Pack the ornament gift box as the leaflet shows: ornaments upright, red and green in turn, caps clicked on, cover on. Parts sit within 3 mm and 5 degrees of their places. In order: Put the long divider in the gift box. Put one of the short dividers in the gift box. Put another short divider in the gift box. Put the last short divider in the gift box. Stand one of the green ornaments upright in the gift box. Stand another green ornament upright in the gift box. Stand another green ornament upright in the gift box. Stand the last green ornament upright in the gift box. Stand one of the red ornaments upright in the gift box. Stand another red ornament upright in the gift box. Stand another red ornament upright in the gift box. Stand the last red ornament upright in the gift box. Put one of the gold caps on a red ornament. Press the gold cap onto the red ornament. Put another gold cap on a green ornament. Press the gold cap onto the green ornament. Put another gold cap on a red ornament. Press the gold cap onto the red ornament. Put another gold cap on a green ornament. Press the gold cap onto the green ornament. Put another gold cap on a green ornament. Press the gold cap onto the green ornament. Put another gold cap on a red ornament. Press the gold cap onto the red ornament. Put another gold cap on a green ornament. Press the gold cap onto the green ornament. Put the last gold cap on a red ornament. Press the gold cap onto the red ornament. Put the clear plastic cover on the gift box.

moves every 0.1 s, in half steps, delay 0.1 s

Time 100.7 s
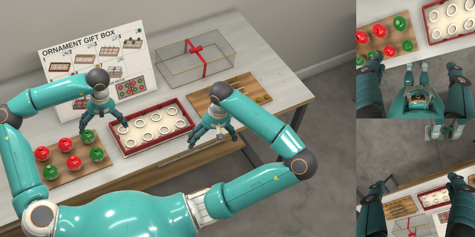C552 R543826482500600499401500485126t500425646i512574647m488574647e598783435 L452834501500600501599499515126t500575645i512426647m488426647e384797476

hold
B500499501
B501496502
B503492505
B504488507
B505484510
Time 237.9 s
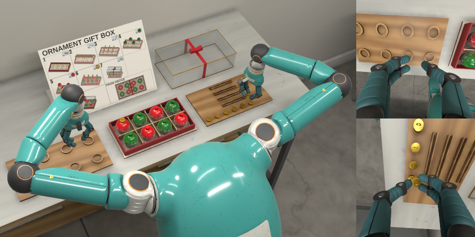C552 R584870573499600501431499573011t500485645i512514646m488512646e649806535 L428854500496600500588504547023t500521645i512481646m488481647e405805431

R399482473500464500500
R399484473500464500500e435474558
R399486473499464502500e425470555
R399486473499464502500e421470551
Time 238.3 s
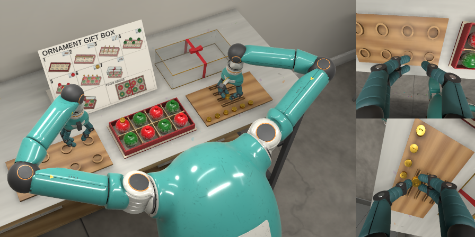C552 R562866567499600501414499551011t500485645i512514646m488512646e635800548 L428853500496600500588504547023t500521645i512481646m488481647e405805431

R399486473500464500500
R398486475500464500500
R399486473499464502500
R401486474499464502500e405480529
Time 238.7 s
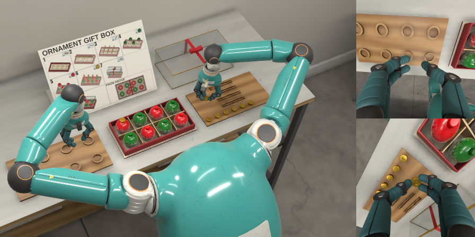C552 R540864561499600500403499526011t500485645i512514646m488512646e614796558 L428854500496600500588504547023t500521645i512481646m488481647e405805431

R401486474499464502500e402480522
R399486473500464500500e402484518
R399486473500464500500e399490511
R399488473499464502500e400496505
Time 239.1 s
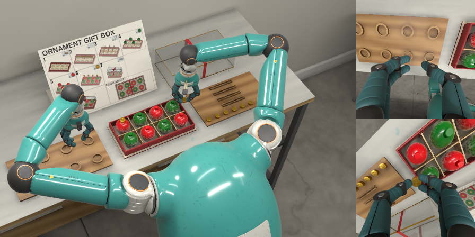C552 R521861556500600500400500502011t500485645i512514646m488512646e598792561 L428853500496600500588504547023t500521645i512481646m488481647e405805431

R399488473501464503500e402498500 L500500500
R399486473501464503500e404500494
R399490473500464500500e400504487
R401494472500464500500e401508481
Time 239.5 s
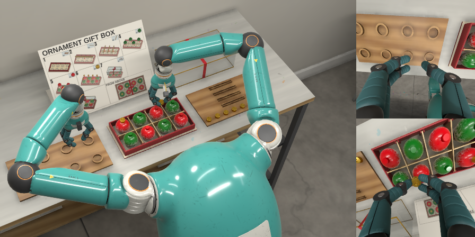C552 R498858550499600499403499475011t500485645i512514646m488512646e576792561 L428854500496600500588504547023t500521645i512481646m488481647e405805431

R407498475501466503500e412510478
R429504480501474503500
R456510488502484501500
R480508496500492500500
